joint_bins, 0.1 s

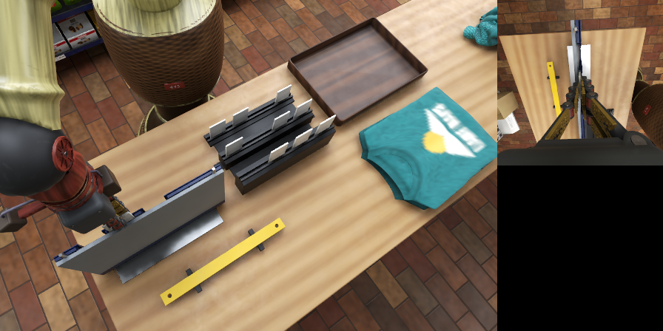R joints 11 23 18 82 0 57 -122, 660 -121 1058, 0 0 -100, -94 -35 0, 3. Torso joints 254. Camera 830 49 1627, -37 13 -92, 21 98 6

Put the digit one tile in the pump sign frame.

128 128 128 128 128 128 128 48 128
